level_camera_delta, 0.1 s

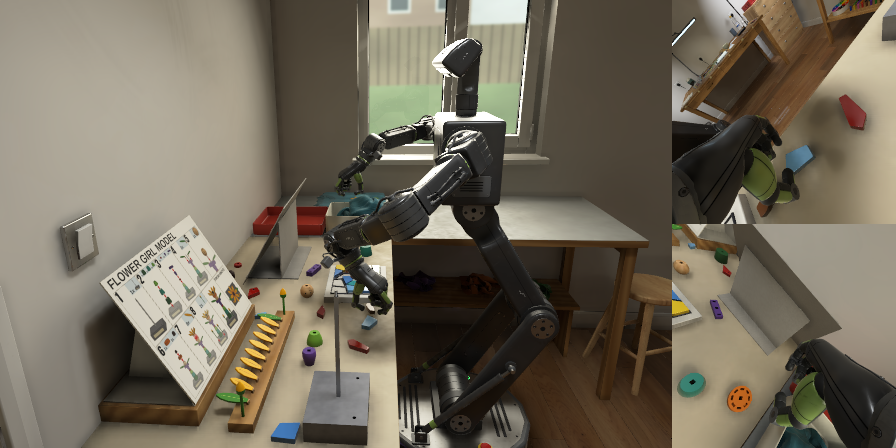R 41 472 1777, -1 100 0, -98 -1 -22, 21, tips 16 21 107, 17 72 108, 6 43 74, -10 40 66, -22 39 60. L 81 637 1156, 0 100 0, -89 0 46, 23, tips 17 -21 106, 17 -73 107, 7 -43 74, -10 -40 66, -21 -39 60. Base. Camera 1438, -1 31 95, 100 2 0

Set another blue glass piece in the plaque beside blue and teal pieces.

R500500500500500500501t500500500i500500500m500500499r500500500l501500499 L498504497t500500500i500500500m500500499r500500499l500500500 B500500500
